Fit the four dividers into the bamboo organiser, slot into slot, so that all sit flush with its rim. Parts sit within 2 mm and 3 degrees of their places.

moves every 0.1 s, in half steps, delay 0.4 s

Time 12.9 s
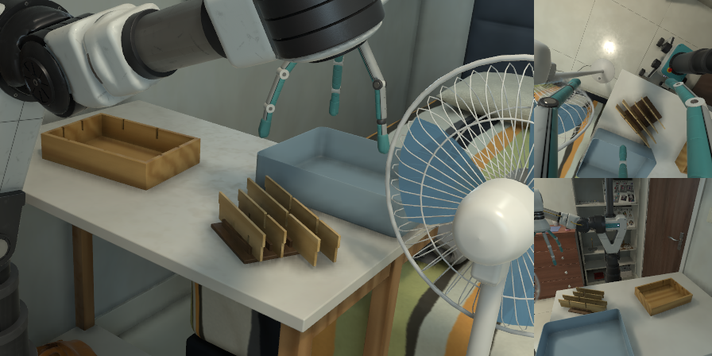C523 R527587497500600500424500565175t500404700i583548700m417548700e511528411

R497498501
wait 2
R497498501e502504497
Re503498495
Re503494495
Re504490493
Re504488493
R497500501e504484493
Re506482494
Re506480494
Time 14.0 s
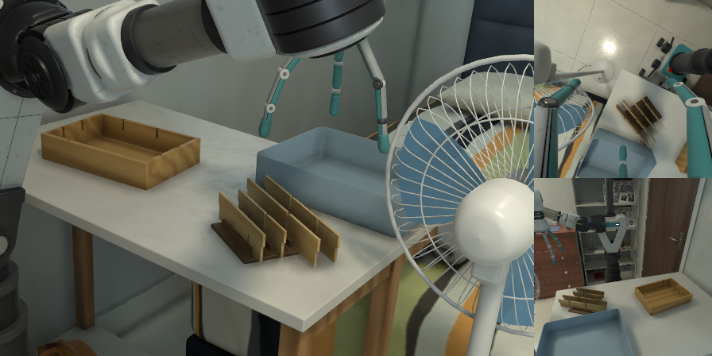C523 R527587497500600500424500565175t500404700i583548700m417548700e511525411

Re506478494
Re506476494
Re506474494
Re506474494
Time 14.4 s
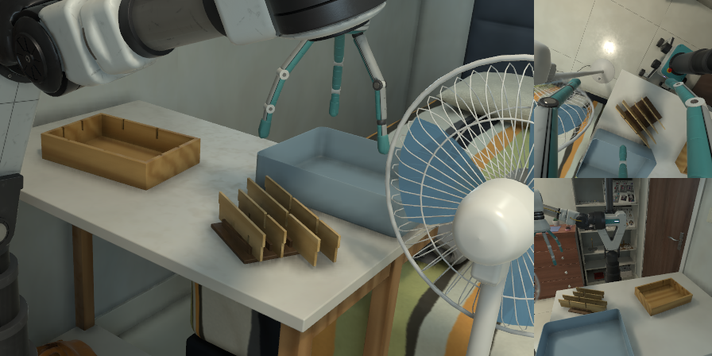C523 R527587497500600500424500565175t500404700i583548700m417548700e511521410

Re506474494
Re506474494
Re508472496
Re507472497
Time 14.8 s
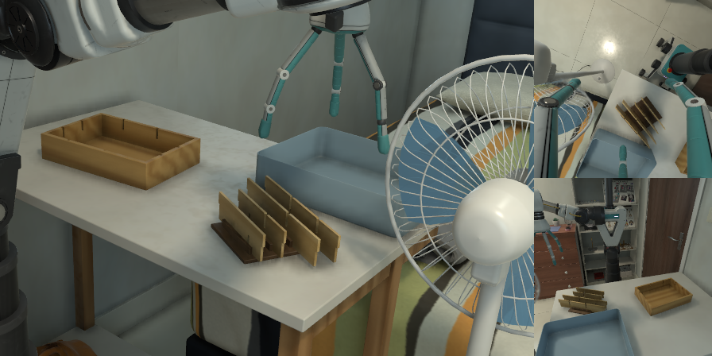C523 R527587497500600500424500565175t500404700i583548700m417548700e512515410

Re507472497
Re507472497
Re507472497
Re507470497
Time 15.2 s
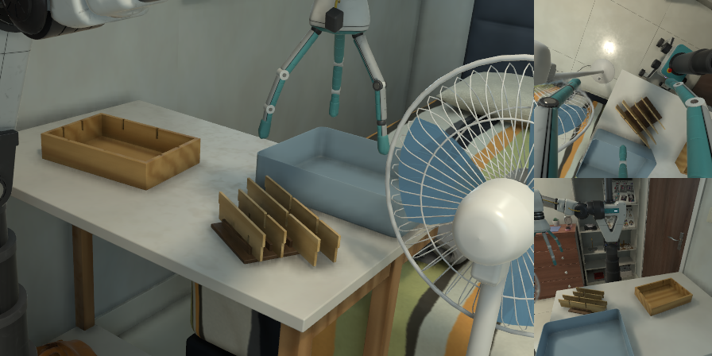C523 R527587497500600500424500565175t500404700i583548700m417548700e513509410

Re507470500
Re507470500
R496496502e507472500
Re504474501
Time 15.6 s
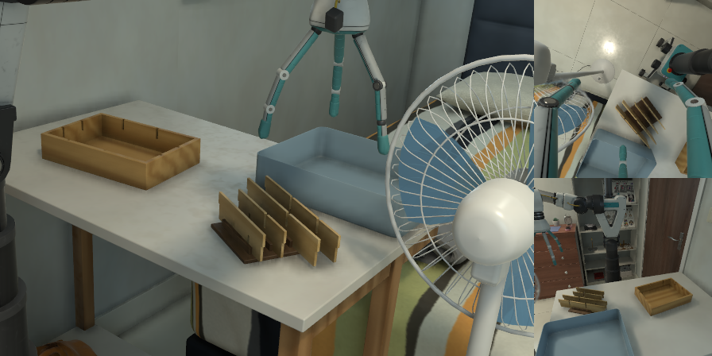C523 R527587497500600500424500565175t500404700i583548700m417548700e514503410

Re503482499
Re503488499
hold
Re502494497
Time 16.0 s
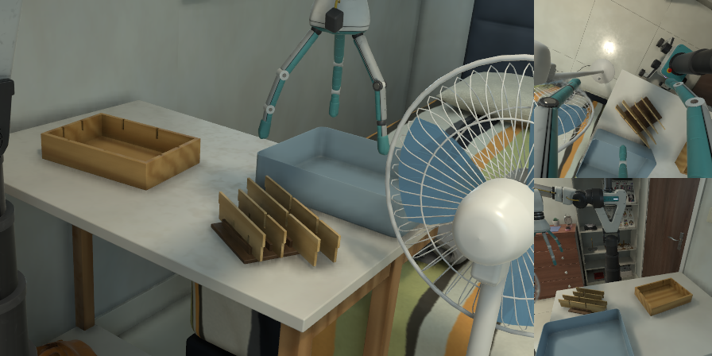C523 R527587497499600500424500565175t500404700i583548700m417548700e516496411

R496496502
hold
hold
hold
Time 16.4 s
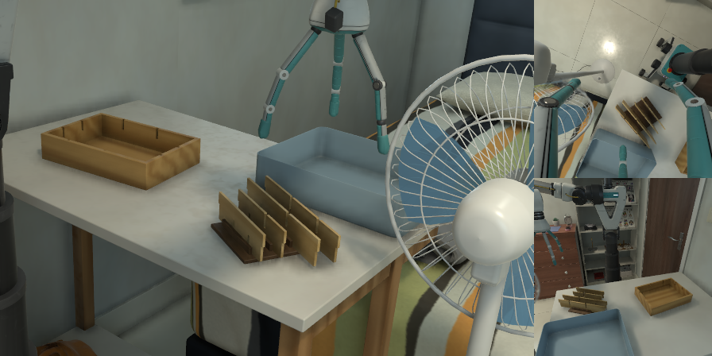C523 R527587497500600500424500565175t500404700i583548700m417548700e516494412

hold
R498496499 B500500501
R499496494500502500500 B500500504
R499498487 B500500507
R498498482500504500500 B500500509
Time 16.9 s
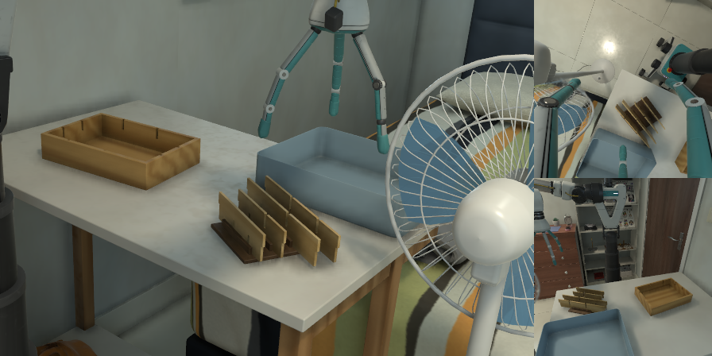C523 R526587497500600500424500565175t500404700i583548700m417548700e517493412

R497498476500506500500 B500500511
R497496472498508499500 B500500514
R496496466498508499500 B500500516
R498496460498510499500 B500500518
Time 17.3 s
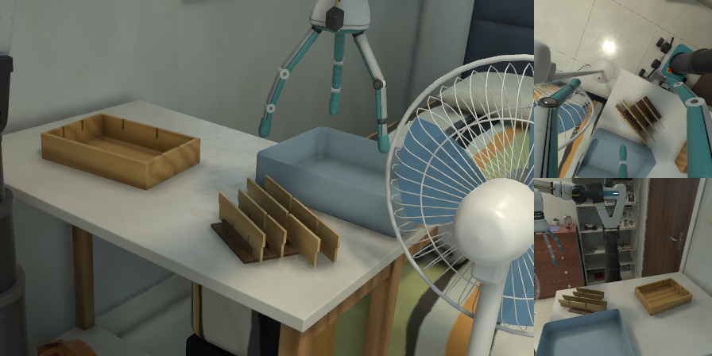C523 R527587498499600500423499564175t500404700i583548700m417548700e517495412

R498496456500510500500 B500500519
R499496451500512500500 B500500521
R498498448500512500500 B500500522
R498498446500512500500 B500500523
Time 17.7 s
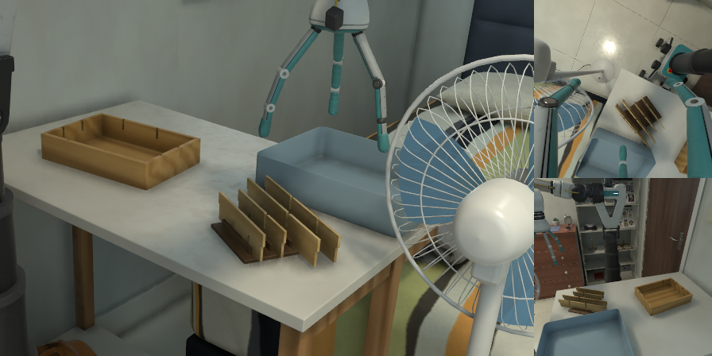C523 R527587498500600500423500564175t500404700i583548700m417548700e517489414

R499498444500512500500 B500500523
R498496441500512500500 B500500523
R497496443500512500500 B500500523
R497496443500512500500 B500500523
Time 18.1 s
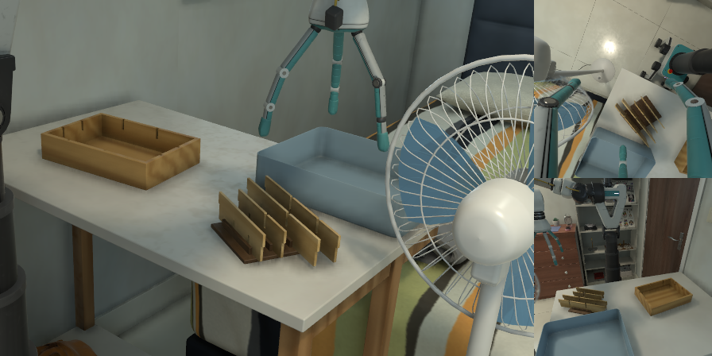C523 R527587499500600500423500564175t500404700i583548700m417548700e516479418

R498498446500512500500 B500500522
R498498448500512500500 B500500520
R498498453500512500500 B500500519
R498498456500510500500 B500500517
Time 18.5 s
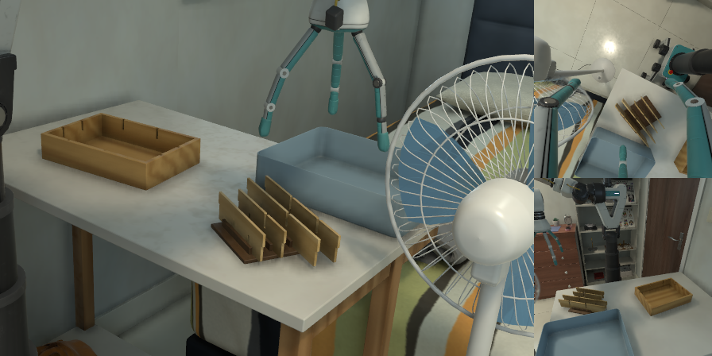C523 R526587499500600500423500564175t500404700i583548700m417548700e514471422

R498498460500508500500 B500500515
R499496466500508500500 B500500513
R498496470 B500500511
R498498477500506500500 B500500509
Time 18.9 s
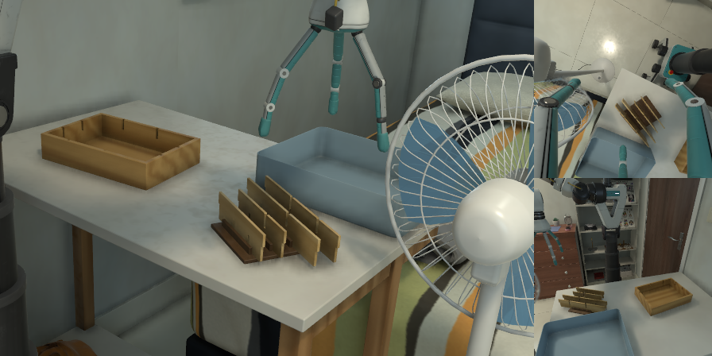C523 R526587499500600500423500564175t500404700i583548700m417548700e512466425

R497498483 B500500506
hold
hold
hold
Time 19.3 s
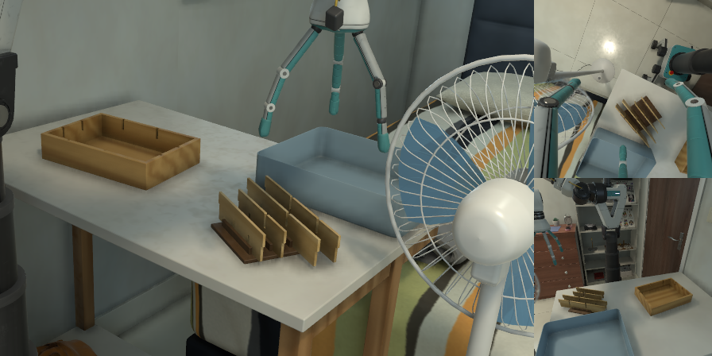C523 R527587498500600500423500564175t500404700i583548700m417548700e510463426

hold
R498500506500490500500t500503500i498499500m502499500
R497502512500478500500t500508500i493496500m507496500
R496504524500460500500t500512500i490494500m510494500
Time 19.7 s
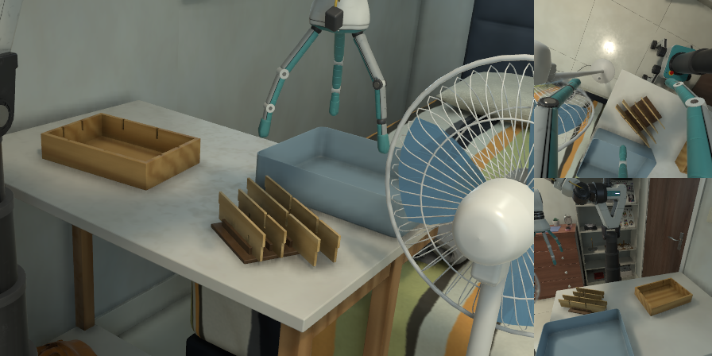C523 R526587497500600500424500565175t500404700i583548700m417548700e509463426

R498506532500448500500t500511500i490495500m510494500
R499508538500438500500t500511500i491495500m509495500
R498510539500434500500t500511500i491495500m510495500
R498510539500432500500t500511500i491494500m509495500
R497510541501432498500t500511500i491494500m509494500
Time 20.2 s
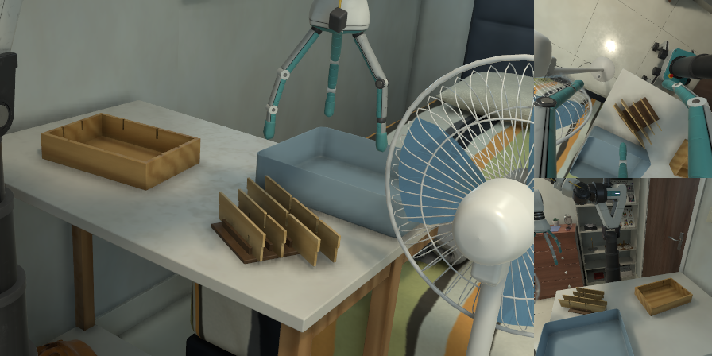C523 R526588499499600500416500554158t500415700i574543700m426543700e512465427

R497510541501432498500t500511500i490494500m509494500
R495510540501432498500t500511500i490495500m510494500
R497510541500432500500t500511500i490495500m510495500
R498510539500432500500t500511500i490494500m510495500
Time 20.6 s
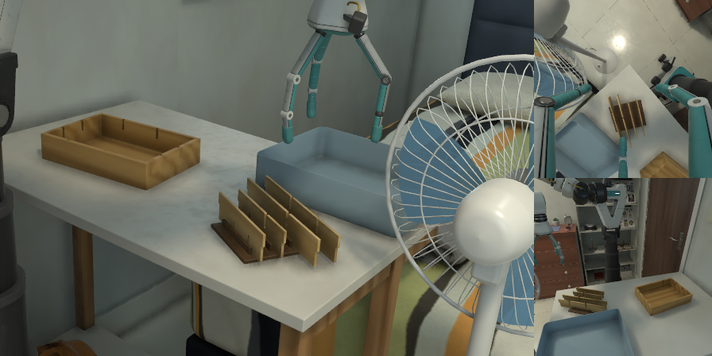C523 R527590505499600500402499520130t500429700i562536700m438536700e518472430

R498510539500432500500t500511500i490494500m510494500
R498510539501434498500t500512500i490494500m510494500
R496512538501434498500t500512500i490494500m510494500
R496512538500432500500t500512500i490494500m510494500
